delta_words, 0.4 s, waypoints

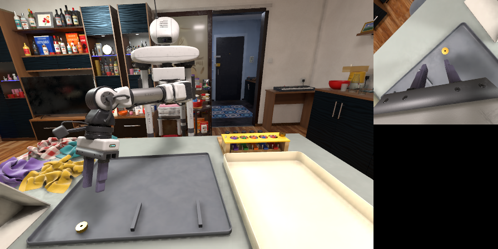R -254 280 363, -12 92 -37, -89 7 45, 42. Base. Camera 411, -1 33 95, 100 4 0

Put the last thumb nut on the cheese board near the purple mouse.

R left 41 down 39 near 23 tipnear 2 ccw 7 tipleft 4
